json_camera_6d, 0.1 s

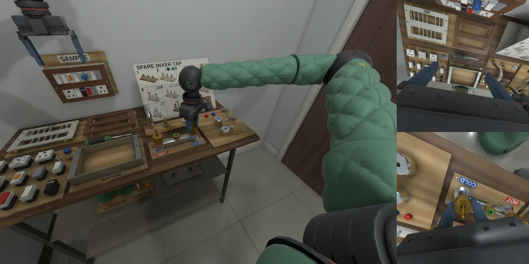R -25 -19 629, 0 78 62, -51 53 -68, 38. L -471 -248 499, 0 78 62, 92 -24 31, 110. Base. Head -23 38. Camera 1294, 0 -78 -62
{"right": {"position": [-0.025, -0.019, 0.629], "rotation": [0.861, 0.316, -0.399, -0.509, 0.534, -0.675], "gripper": 0.038}, "left": {"position": [-0.471, -0.248, 0.499], "rotation": [-0.391, -0.572, 0.721, 0.920, -0.239, 0.309], "gripper": 0.110}, "base": [0.000, 0.000, 0.000], "head": [-0.402, 0.663]}

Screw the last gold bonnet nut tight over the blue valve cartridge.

{"right": {"position": [-0.025, -0.019, 0.628], "rotation": [0.529, 0.531, -0.662, -0.849, 0.330, -0.413], "gripper": 0.026}, "left": {"position": [-0.471, -0.248, 0.499], "rotation": [-0.391, -0.573, 0.720, 0.920, -0.241, 0.308], "gripper": 0.110}, "base": [0.000, 0.000, 0.000], "head": [-0.401, 0.663]}
